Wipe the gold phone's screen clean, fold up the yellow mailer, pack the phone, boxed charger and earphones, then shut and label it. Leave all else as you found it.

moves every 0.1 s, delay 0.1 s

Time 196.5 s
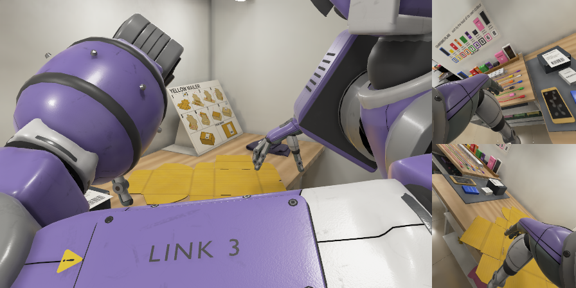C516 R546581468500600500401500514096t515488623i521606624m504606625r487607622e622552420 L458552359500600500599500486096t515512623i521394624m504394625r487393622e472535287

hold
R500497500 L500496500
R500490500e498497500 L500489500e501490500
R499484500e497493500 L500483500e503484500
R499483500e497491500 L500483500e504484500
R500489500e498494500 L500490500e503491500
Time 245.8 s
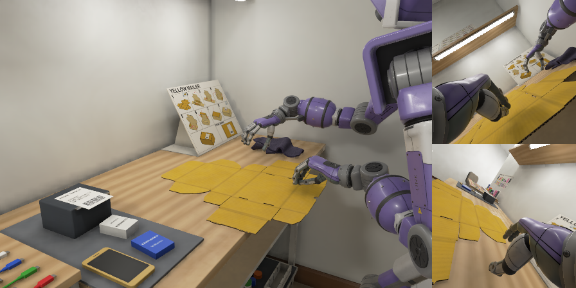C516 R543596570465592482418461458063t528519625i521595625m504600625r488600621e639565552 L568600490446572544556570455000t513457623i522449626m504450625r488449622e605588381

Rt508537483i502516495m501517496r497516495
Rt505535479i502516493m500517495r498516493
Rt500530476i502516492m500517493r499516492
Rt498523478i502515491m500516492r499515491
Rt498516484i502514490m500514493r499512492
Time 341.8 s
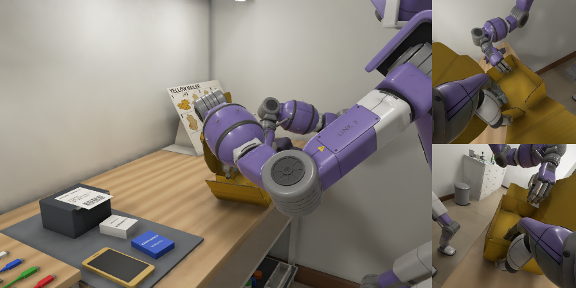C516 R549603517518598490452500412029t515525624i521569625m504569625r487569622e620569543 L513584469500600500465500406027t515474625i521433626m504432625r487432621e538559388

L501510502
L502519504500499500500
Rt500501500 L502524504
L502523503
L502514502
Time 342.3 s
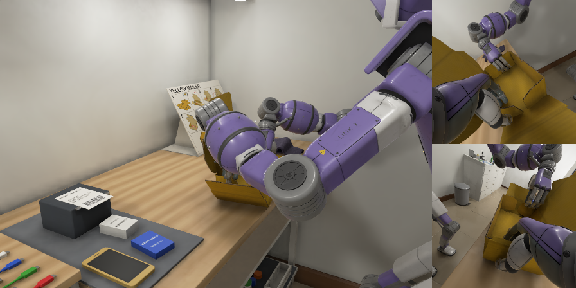C516 R549603517518598490452500412029t515525624i521569625m504569625r488569622e620569543 L514591470500600500466500406027t515474625i521433626m504432625r487432621e539562388

L501504501
Rr499499500
hold
R500500500500500501500 Lt500497500i500504500m500503500r500502500
R500500500502499505500 L500500501t500494500i500506500m500505500r500505500
R501500500504497509500 Li500506500m500505500
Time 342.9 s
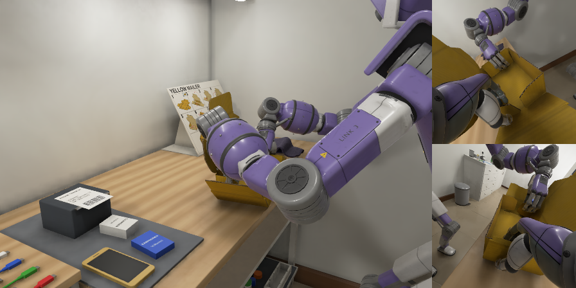C516 R549603517518598490452500412029t515525625i521569625m504569625r487569622e620569543 L514595470500600500466500406026t515474625i521433626m504432625r487432621e541563388

R501499499505496510500 L500500501t500495500i500506500m500505500r500505500
R501500499505496511500 L500500501t500495500i500506500m500505500r500505500
R501500499505496511500r501498499 Lt500495500i500506500m500505500r500505500
R501500500505495511500t500502499 L501500501t500495500i500506500m500505500r500505500
R501500500505495510500 L501500501t500494500i500507500m500505500r500505500
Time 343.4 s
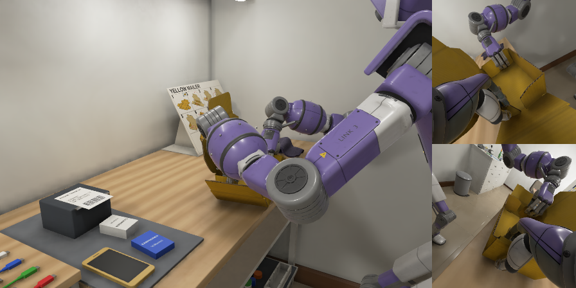C516 R548603517499600499458499409030t515525625i521569625m504569625r487569622e627571544 L514595471500600500466500406008t515465625i521443626m504441625r487440622e540563389

R502500500505496510500 Lt500494500m500505500r500505500
R502500499505496511500r500501500 L500500501t500499499m500506499r500503500
R501500499504496510500r500501501 L501501501t501490497i499506498m500502499
R500500500503497506500t500502500i500498500m500499500r500497501 L504506501t503474489i498514494m500505497r501504498
R500501500501499502500t500506499i500495499m500498499r500495500 L506511501t505461479i498521489m501508495r501505498
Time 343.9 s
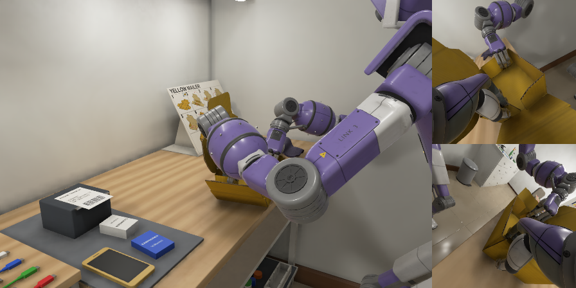C516 R548602518479598507466500406029t515525624i521569625m504569625r488569621e634572544 L515595471500600500466500406000t515463625i521449626m504447626r487445622e540563389

Rt501510498i499493498m500497499 L505514500t505460477i498524487m501509494r501505498
R500500500t501508498i499495498 L502514500i498526486m501509495
Rt500506499i500497500m500499500r500499500 L500513499t505462478
Rt500503500i500500501 Li498526487m500509496
Rt500501500m500501501
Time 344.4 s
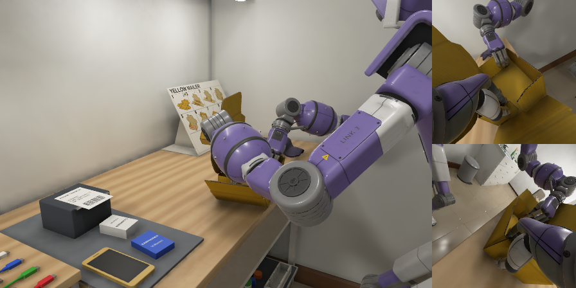C516 R548602518477597508467500406023t515528624i521566624m504566624r488564621e634572544 L516597472500600501466501406000t516459624i521447626m505448624r488448621e542565389

Ri500501500
Rt501501500
Rt501510497i500495498m500498499
R499501502t503524492i500487496m500494497
R499501503t504536484i499480493m500490496
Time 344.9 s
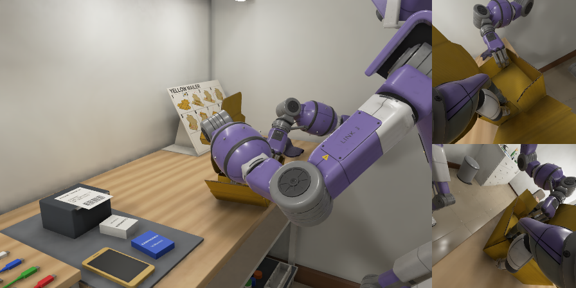C516 R548602518477597508467500406025t515527624i521567625m504567625r488564621e634572544 L516597472500600501466501406000t516459624i521447626m504448624r488448621e542565389

R498500502t504535484
R497499500t504531485i499484494m500493498r500497500
R497499499t503527487i500485494m500494498r500496500
R497499500500499500500i500484494m500494498
R497500501t503528487i500483494m501493498r500497500
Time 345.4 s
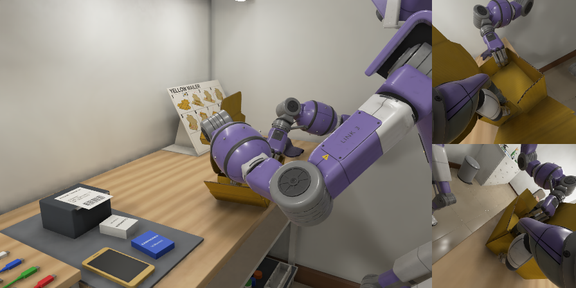C516 R549603519478597508467500406004t516539621i520558623m504559622r488561621e635572545 L516597472500600501466501406000t516459624i521447626m504448624r488449620e542565389

R497500501m501492497r500497500
Rt503529486i499481492m501490497r500496500
Rr500494498
Rr500493497
R497500500500500501500
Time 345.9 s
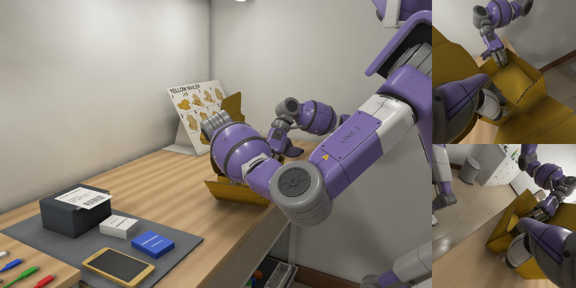C516 R549603520478597508468500405003t515539622i518557624m505558623r487558622e634572545 L516597472500600501466501406000t516459624i521447626m504448624r488449620e542565389

hold
hold
hold
L501509498t502479491i499514494m500505498
L501506498t500501500i500501500m500501500r500501500
R498499501t503530484m500491495r501495498 L501503498i500499500m500499500r500499500
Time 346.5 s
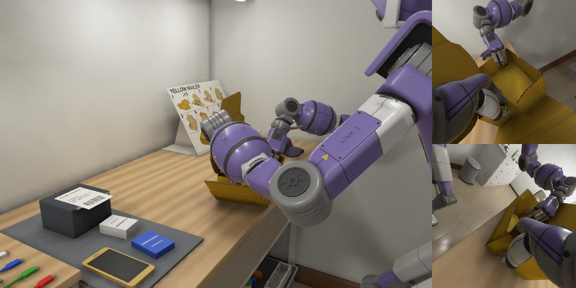C516 R548603520477597508468500405003t515539622i518557624m505557623r487557621e634572545 L516597472500600501466501406000t516459624i521447626m504448624r488449621e542565389

L501501498t500501500i500498500m500498500r500498500
L501499497t500501500i500498500m500497500r500497500
R500500500 L503498495500499500500t501501499i500493501m500497500r500496500
L514497492t500507500i500486500m500491501r500491501
L525497489t500510499i500482499m500491501r500490501
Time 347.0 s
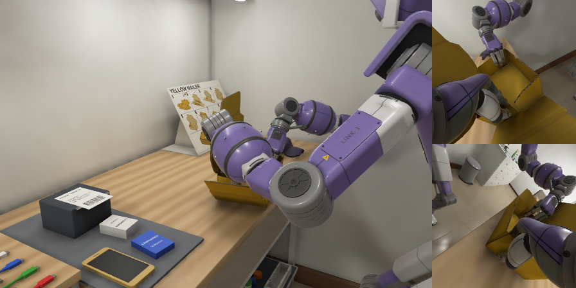C516 R548602520477597508468500405003t515539622i517557624m504557623r487557621e634572545 L518597470500600500467500406004t516464624i521446627m504444624r488445621e542564387

Rt503529485m500490494 L530498487500499500500t499507500i500490498
L528498488t500504500i500498499r499496500
L517499493
Lt500499500i500503500
Rt502528486i503480491
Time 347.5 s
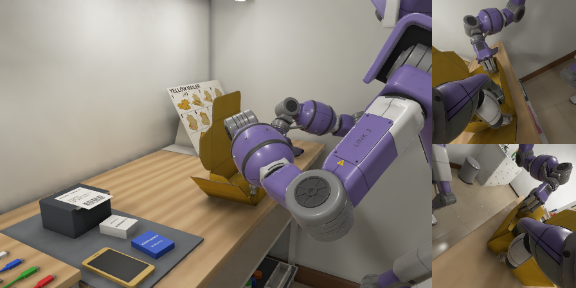C516 R548602520477597508468500405003t515539622i517558624m503557623r487555621e634572545 L530596465500600500468500405022t515472624i521434626m504436625r487435621e547565378

L500500500
Lt500498500i500504499m500502500r500502500
Lt500496500i500506500m500504500r500505500
Lt500496500m500504500
Lt500496500i500505500m500504500r500505500
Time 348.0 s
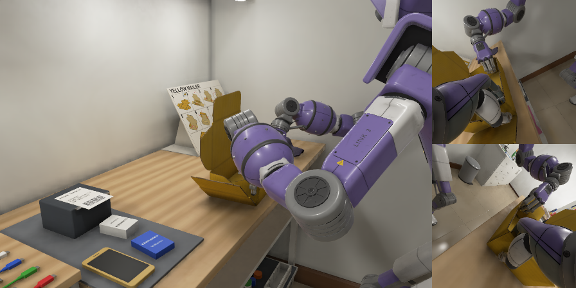C516 R548602520477597508468500405003t515539622i516557624m503557623r487555621e634572545 L530596465500600500468500405015t515469624i521439626m504439625r487438621e547565378

Lt500496500i500506499m500504500r500505500
Rt501528486i503479491m501490495 Lt500496500i500506499m500504500r500505500
Lt500496500i500505500m500505500r500505500
Rt500528486i501481491 Lt500496500i500504500m500505500r500505500
Ri497486494r500498499 Lt500496500i500499500m500505500
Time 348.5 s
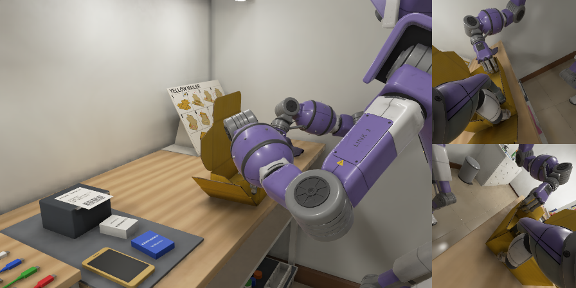C516 R548602520477597508468500405003t517539622i524557625m503556622r488555620e634572545 L530596465500600500468500405003t515463624i521446626m504445625r487446622e547565378

Ri497485493 Lt500498500m500504500
Ri500482492 Lt501486495i500509497m500503498r500504500
Lt503472487i499518493m501507496
Lt505463478i498523489m501510493r501506497
Rt500528486i502480491m502490494 Lt505464479r502508496
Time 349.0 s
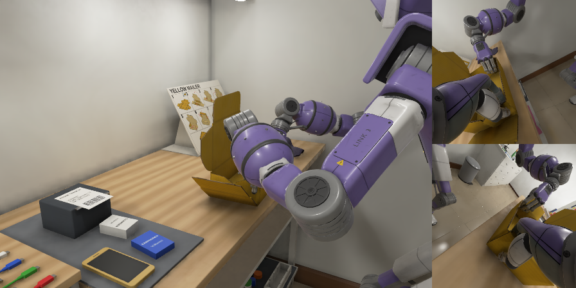C516 R548602520477597508468500405003t515539622i518558624m503557623r487556621e634572545 L530596465500600500468500405000t515460624i522448625m505448625r487449622e547565378

Lt505463479i497523488m500511494
Ri499483492 L500500501r502506497
Rt497529485i494489495m500490494 L500500501
Lm501510495
Ri498484493 L500500501
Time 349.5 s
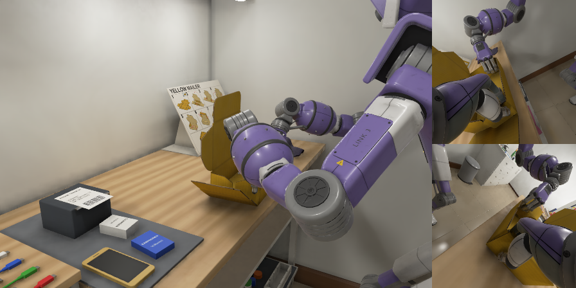C516 R548603520477597508467500405003t515539622i522558625m504556622r487555620e635572545 L530596465500600500468500405000t516460624i522448625m503449624r488450621e547565378

L499502502
L498504503
L498507503
L498510502
L499513501
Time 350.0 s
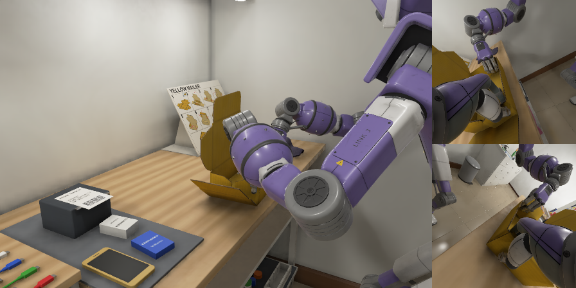C516 R548602520477597508467500405003t515539622i522558625m504556622r487555620e635572545 L530596466500600501467501405000t516461624i521449625m502450624r488451621e547565379

L499515501
Rt501528486 L499515501
hold
Lr500503499
hold
Lt503470486i498516493m502506497r500502499
L499510500t501489496i499506498m501502499r500501499
L499507500t500501500i500499500m500499500r501500500
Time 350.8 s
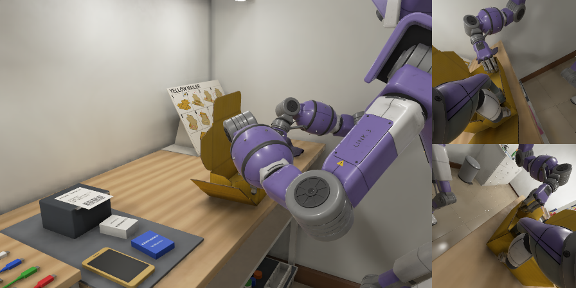C516 R548602520477597508467500405003t515539622i522558625m504556622r487555620e635572545 L530596466499600501467501405000t517462624i521450625m503451623r488452621e547565379

L499503500t500501500m499499500r500499500
L499498500t500501500i500498500m499498500r500498500
L499496500t500501500i500498500m499497500r500497500
L497496501t499504499i500493500m499493500r500492500
L492497503500503500500t499505499i500492500m500492501r500490501
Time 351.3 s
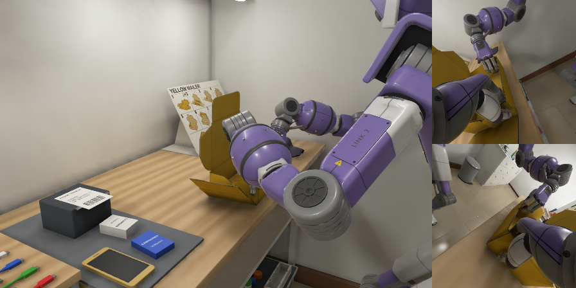C516 R548602520477597508468500405003t515539622i522558625m504556622r487555620e634572545 L529596466500600500468500405002t517465625i521447625m502448624r488449621e547565379

L488499505500506500500m500493501
L486500506500507500500t499500500r500495501
L486500506500507500500m501498501
L491500503
Li500499500m502499500r500499500
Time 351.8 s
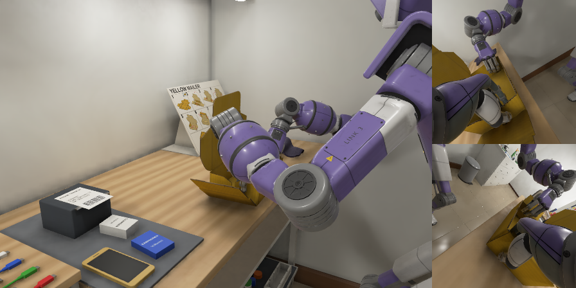C516 R548602520477597508468500405003t515539622i522558625m504556622r487555620e634572545 L523595469500600500459500409015t515469624i521440625m502439625r488439622e543564385

L500500500m501500500
Ri498483492
Lt500498500i500501500m500502500r500503500
Lt500496500i500504500m500505500r500505500
Lr500505500
Lt500496500i500504500m500505500r500505500
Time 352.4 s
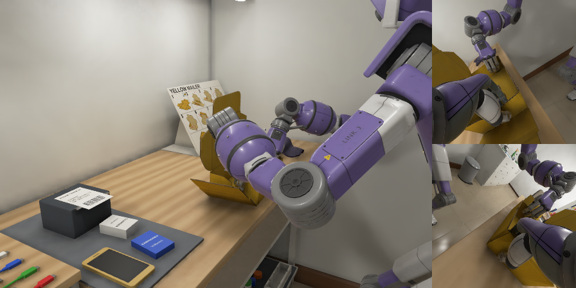C516 R548602520477597508468500405003t515539622i522558624m504556622r487555620e634572545 L522595469500600500458500409012t515467624i521440625m504440625r488441622e542564385

Lt500496500i500504500m500505500r500505500
Lt500496500i500504500m500505500r500505500
Lt500496500i500504500m500505500
Lt500501500i500504500m500501500
Rm501489493r501498499 Lt500492498i499503499m500502499r500503500
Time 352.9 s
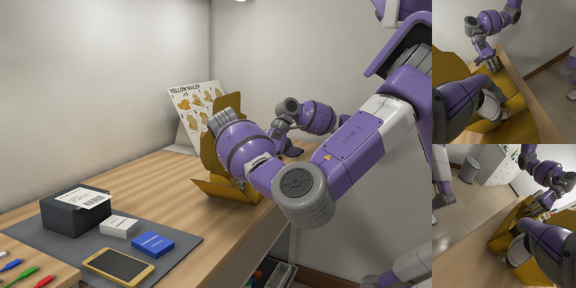C516 R548602520477597508468500405003t515539622i522558624m504556622r487555620e634572545 L522595469500600500458500409001t515463625i521446625m504447626r488448622e542564385

Lt502477490i499510495m501506496
Lt505464481i498517491m501510494
Lt505463479i499520490m501511494r501506497
Lm501512494r501507496
Li496520489r501505497
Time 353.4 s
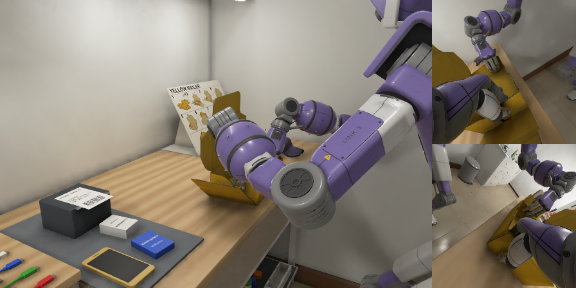C516 R548603520477597508468500405003t515539622i522558624m505556622r488555620e634572545 L522595469500600500458500409000t516460624i524448625m505448625r488451622e542564385

Lm499513493
Li499521489r500501500
L500500501
L499502502
L497505503
